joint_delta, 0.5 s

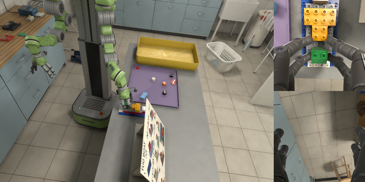R joints -5 -37 94 60 109 160 24, 427 -167 107, 0 0 -100, 0 100 0, 126, tips 18 -74 147, 18 74 147, -18 74 147, -18 -74 147. L joints 28 12 40 64 37 -140 -152, 492 499 69, -4 30 -95, 99 15 0, 24, tips 18 20 147, 18 -20 147, -18 -21 147, -18 21 147. Torso joints 742. Base. Camera 1300 673 1044, -69 -11 -71, -24 97 8

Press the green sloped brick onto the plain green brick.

R500499501501500500500500 L499498503501501497502548t500524500i500476500m500491497r500511497 B500500500
